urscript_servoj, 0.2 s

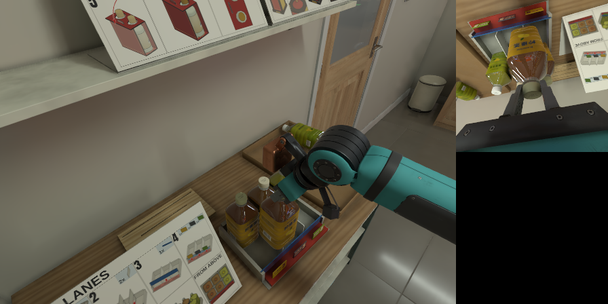R joints 9 -23 105 -6 68 11, 512 -97 293, 47 -18 -87, 34 94 -1, 33. Camera 392 309 769, 43 -65 -63, -86 -50 -7
servoj([0.1655, -0.3951, 1.8259, -0.1046, 1.1939, 0.1872])
rq_move(178)

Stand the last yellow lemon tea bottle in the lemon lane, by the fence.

servoj([0.0852, -0.3789, 1.8121, -0.1423, 1.1978, 0.2707])
rq_move(197)
